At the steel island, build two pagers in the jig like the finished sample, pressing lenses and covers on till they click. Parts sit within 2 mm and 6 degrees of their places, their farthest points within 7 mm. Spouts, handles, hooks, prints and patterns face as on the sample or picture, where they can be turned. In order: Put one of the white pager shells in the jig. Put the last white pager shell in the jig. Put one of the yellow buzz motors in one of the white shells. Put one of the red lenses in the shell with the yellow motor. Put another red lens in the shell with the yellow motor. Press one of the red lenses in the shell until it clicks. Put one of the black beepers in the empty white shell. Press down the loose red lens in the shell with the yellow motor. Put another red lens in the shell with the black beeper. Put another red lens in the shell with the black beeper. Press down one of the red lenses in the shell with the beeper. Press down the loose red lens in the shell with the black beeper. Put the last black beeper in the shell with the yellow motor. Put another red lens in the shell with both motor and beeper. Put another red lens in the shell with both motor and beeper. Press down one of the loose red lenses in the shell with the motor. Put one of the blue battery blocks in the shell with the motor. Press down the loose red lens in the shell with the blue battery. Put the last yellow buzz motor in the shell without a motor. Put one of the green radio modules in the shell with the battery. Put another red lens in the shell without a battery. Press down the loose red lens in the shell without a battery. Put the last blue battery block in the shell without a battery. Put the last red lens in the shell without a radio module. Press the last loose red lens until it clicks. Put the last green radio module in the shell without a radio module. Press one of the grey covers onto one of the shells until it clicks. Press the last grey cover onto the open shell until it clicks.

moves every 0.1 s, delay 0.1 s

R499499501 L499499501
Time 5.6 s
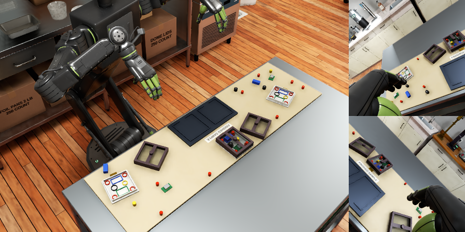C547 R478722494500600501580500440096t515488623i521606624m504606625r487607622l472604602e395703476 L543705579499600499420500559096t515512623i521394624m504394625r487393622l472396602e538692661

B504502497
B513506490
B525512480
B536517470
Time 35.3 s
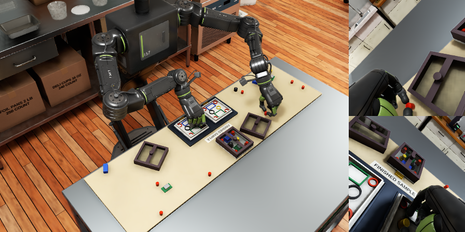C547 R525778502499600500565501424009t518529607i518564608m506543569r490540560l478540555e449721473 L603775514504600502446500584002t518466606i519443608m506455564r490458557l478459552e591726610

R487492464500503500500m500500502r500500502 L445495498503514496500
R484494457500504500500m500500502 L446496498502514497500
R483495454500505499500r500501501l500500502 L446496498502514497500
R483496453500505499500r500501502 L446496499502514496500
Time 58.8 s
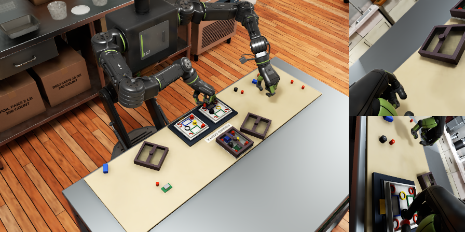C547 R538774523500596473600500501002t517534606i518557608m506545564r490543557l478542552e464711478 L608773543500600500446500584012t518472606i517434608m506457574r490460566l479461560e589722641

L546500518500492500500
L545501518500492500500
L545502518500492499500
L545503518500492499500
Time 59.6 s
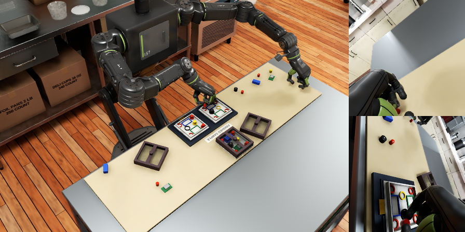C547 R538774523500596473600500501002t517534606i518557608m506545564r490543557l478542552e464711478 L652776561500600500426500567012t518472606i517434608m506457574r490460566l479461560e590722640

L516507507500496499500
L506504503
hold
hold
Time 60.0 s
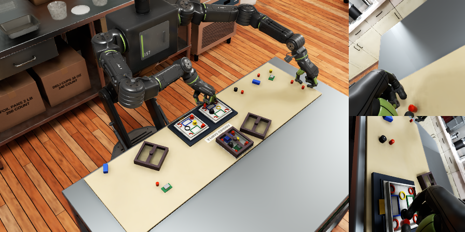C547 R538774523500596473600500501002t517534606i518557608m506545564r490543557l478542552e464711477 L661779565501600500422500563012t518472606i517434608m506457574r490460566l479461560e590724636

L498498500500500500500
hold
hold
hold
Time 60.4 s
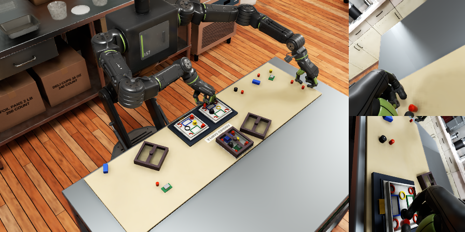C547 R538774523500596473600500501002t517534606i518557608m506545564r490543557l478542552e464711477 L661779565501600500422500563012t518472606i517434608m506457574r490460566l479461560e590724636

R498500500 L497498499
R498500499
L497498499
L498498500
hold
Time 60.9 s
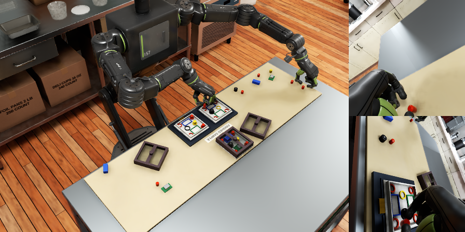C547 R537774523500596473600500501002t517534606i518557608m506545564r490543557l478542552e464712477 L661779564501600500422500563012t518472606i517434608m506457574r490460566l479461560e590724636

hold
R499506500502500500500 L499503501
R499512500503500500500 L499507501t500495500i501505500
R499510501 L498506500
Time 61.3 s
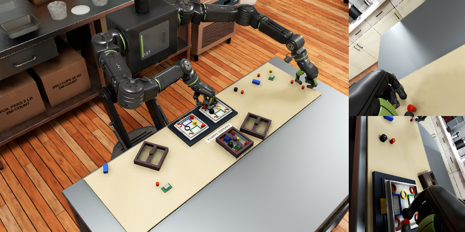C547 R538776523500597475600501501002t517534606i518557608m506545564r490543557l478542552e463712477 L661781565501600501422500563012t518472606i517434608m506457574r490460566l479461560e590724636

R499505501502500499500 L498501500i501505500
R498502501508500500500 Li501505500
R498500499515500500500 Lt500499500i500505500
R499500498518500500500 Lt500499500i500505500
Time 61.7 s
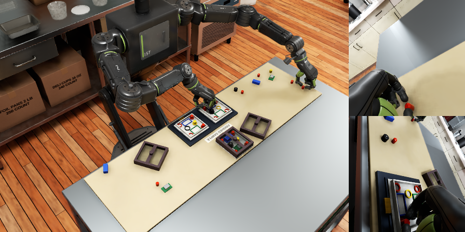C547 R537779523500599484600501501002t517534606i518557608m506545564r490543557l478542552e461715476 L661782565501600500422500563004t518467606i519440608m506457574r490460566l479461560e590725636

R499500498517500500500 Lt500497500i500505500
R499499499510500500500 Lt500497500i501505500
Lt500500499i500502499
Lt500497498i501504497m500500498r500500498l500500498
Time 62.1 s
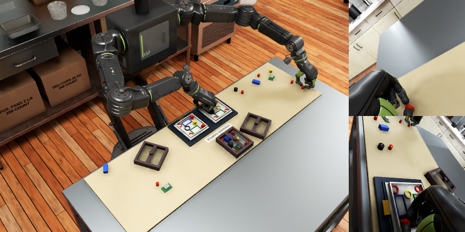C547 R537779523499600503600501501002t517534606i518557608m506545564r490543557l478542552e454718474 L661782564501600500422500563001t518467607i519444609m506457574r490460566l479461560e590725636

Lm500500497r500500497
Lt501495498i501504498m500500497l500500497
Lm500500497r500500497
Rt501502499i501497498 Lm500500497r500500497l501500498
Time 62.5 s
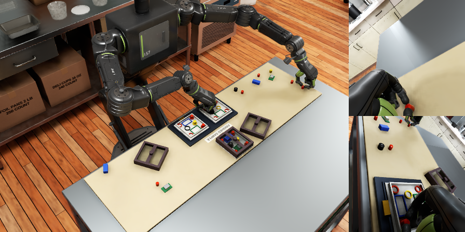C547 R538779523499600503600501501002t517534606i518557608m506545564r490543557l478542552e454718474 L661782565501600500422500563001t517466607i519444608m507456571r490460563l479461557e590725636

Rt500501500i500499500 Lm500500497l501499498
R498500500t500499500i500501500 Lm500500497r500500497l501499498
Rt500497500i500503500
Rt500495500i500505500 Lm500500497r500499498l500500498
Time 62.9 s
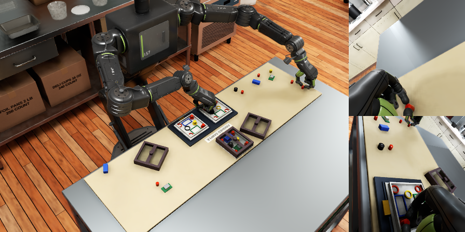C547 R537779523499600503600501501003t517533606i518558609m506545564r490543557l478542552e454718474 L661782565501600500422500563001t518466607i519444609m507456567r490460560l479460554e590725636

R498497500t500496500
R498494500t500497500i499502500
R499492500499500500500t500501500i499502499m500499502r500500502l500500502 Lm500499499r500499499l500499499
R499491500497500499500t500505500i500494499m500498510r500498509l501497508
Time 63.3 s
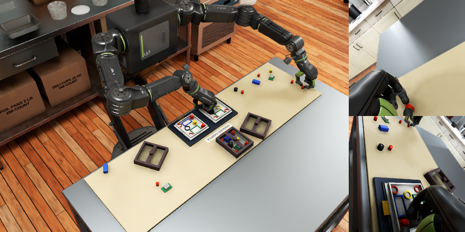C547 R537778523499600503600501501009t517529606i518562609m506545564r490543557l478542552e453717474 L661782565501600500422500563001t518466607i519444609m507456565r490459559l479460553e590725636

hold
R499499500t501504500i501495500
Rt501503500i501495500
R499500500i500495500
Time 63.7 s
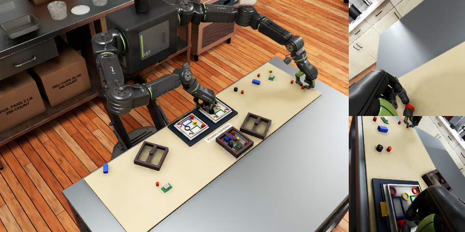C547 R537776523500600500600500501001t517534606i518557608m507543574r490541566l479539560e454716474 L661782565501600500422500563002t518466607i519444609m507455564r490458558l479459552e590725636

Rt500502500
Rt499503500i500497500
Rt499503500
R499500500t500504500
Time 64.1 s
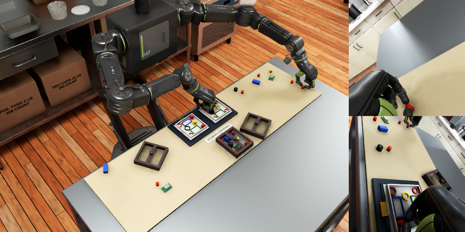C547 R538776523500600500600500501000t518536606i519552608m507543574r490541566l479539560e454716474 L661782565501600500422500563002t518466607i519444609m507455564r490458558l479459552e590725636

R499502500t500504500
R498504500t500505500
R498507500t501502498i501497498
R498510500t502509494i502489494m500501498r500500498l500501498
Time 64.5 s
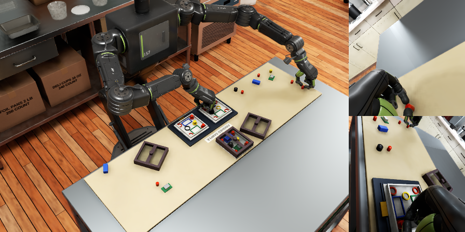C547 R538777523500600500600500501000t517540607i519552608m507543574r490541566l479539560e454717474 L661782565501600500422500563002t518466607i519444609m507455564r490458558l479459552e590725636

R498512499t503516489i504483488m500500497r500500497l501500497
R498514499t504520487i504481486m500500497
R498517499i504482487m500500497r500500497l501501497
Ri504482488m500500497r500500497l501500497
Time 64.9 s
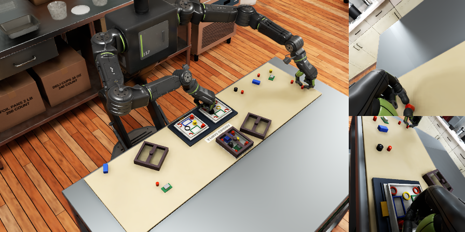C547 R538778523501600500600499501000t517540604i520550605m507543572r490541563l479539557e454718474 L661782565501600500422500563002t518466607i519444609m507455564r490458558l479459552e590725635

Rm500500497 L500500499
Rm500500497r500501497l500500498
Rm500500497l500500498
R497514499t504520489i504483489r500500498 L500498499
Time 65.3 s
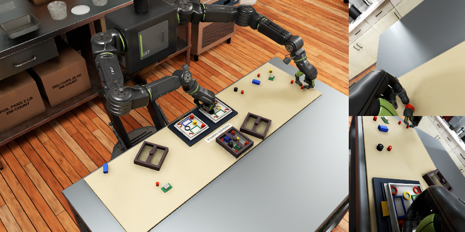C547 R538778523502600500600498501000t517539604i520550605m507544568r490541560l479539554e454718474 L661782565501600500422500563002t518466607i519444609m507455564r490458558l479459552e590725635

R497505500500500501500t502514493i502489493m500500501r500499501l501500500 L497493499
R497496499500500500500t501501500i500503500m500499503r500500502l500500503 L492488497e500492506
R496491497500501499500t500492502i498512502m499500507r500500507l500499504 L480486491501500499500e499490509
R493488492500503499500t500494502i498510502m499500506l500500506 L466486485502500498500
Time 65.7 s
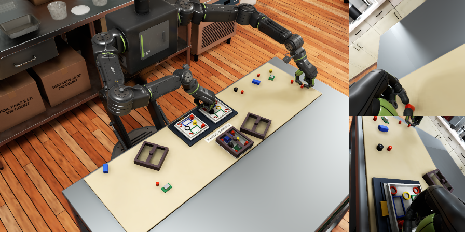C547 R538777523501600500600499501000t517540604i520551606m507543569r490541560l479539555e454717474 L659779563501600501422500563002t518466607i519444609m507455564r490458558l479459552e590723636

R487489482500507500500t500488503i498513502m500500502l500501503 L455488481503500498500
R482492471500511500500m500501502l500500502 L450489478503500498500
R477494461500514500500l500500501e469492494 L449491476503500498500
R474496454500516500500t500498499 L449493475503500498500
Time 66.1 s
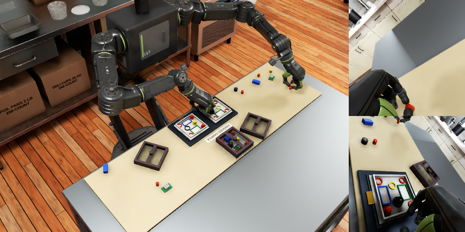C547 R532773513501600500599499488011t517528607i518566608m506543573r490541566l478539559e446715472 L640774554504600505422501563002t518466607i519444609m507455564r490458558l479459552e590721639

R473497452500517500500t500500499m500500501 L449494476503500498500
R473498452500518500500 L449494476502500499500e503501482
R473499452499518501500 L449494477502500499500e503501476
R473500452499518501500 L450495477503500498500e503502469
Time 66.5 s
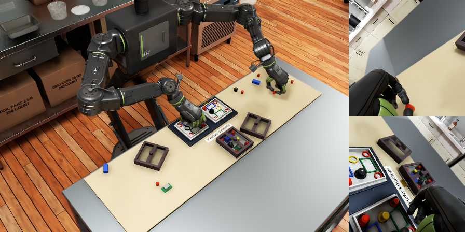C547 R521773491501600500593499463012t518528606i518567608m506544575r490541566l478539560e429713470 L618772543507599508422501562002t518466607i519444609m507455564r490458558l479459552e591722634

R473500451500518500500 L450496476504500498500e503503466
R473500451500518500500 L450495476503500498500e501503461
R473501452500517500500 L449496476503500498500e498505457
R473502452500517500500 L449496476503500498500e495504453
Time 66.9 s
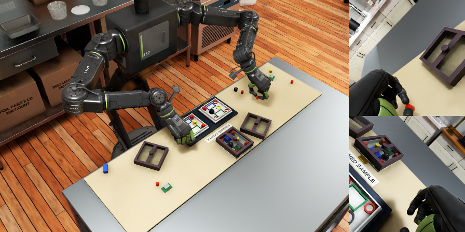C547 R511773472500600500581500442012t518528606i518567608m506544575r490541566l478539560e415713471 L599771534510599512422500562002t518466607i519444609m507455564r490458558l479459552e592723619

R474503452500518501500 L450498477503500498500e492503452
R474503453500518501500 L451498477503501498500
R474504453500518500500 L451499477503501498500
R474504454499517500500 L451499477503500498500e479502448
